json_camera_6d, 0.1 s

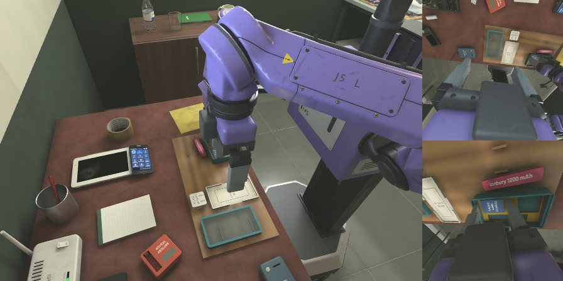R 21 25 835, 7 83 56, -30 -51 80, 60. L 29 38 446, -1 71 71, -23 -69 69, 94. Base. Camera 643, 1 -71 -71
{"right": {"position": [0.021, 0.025, 0.835], "rotation": [-0.951, 0.222, -0.213, -0.300, -0.514, 0.804], "gripper": 0.060}, "left": {"position": [0.029, 0.038, 0.446], "rotation": [-0.973, 0.158, -0.167, -0.230, -0.690, 0.686], "gripper": 0.094}, "base": [0.000, 0.000, 0.000]}

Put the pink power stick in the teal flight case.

{"right": {"position": [0.019, 0.007, 0.820], "rotation": [-0.946, 0.234, -0.224, -0.316, -0.510, 0.800], "gripper": 0.032}, "left": {"position": [0.028, 0.038, 0.446], "rotation": [-0.973, 0.158, -0.167, -0.230, -0.690, 0.686], "gripper": 0.094}, "base": [0.000, 0.000, 0.000]}
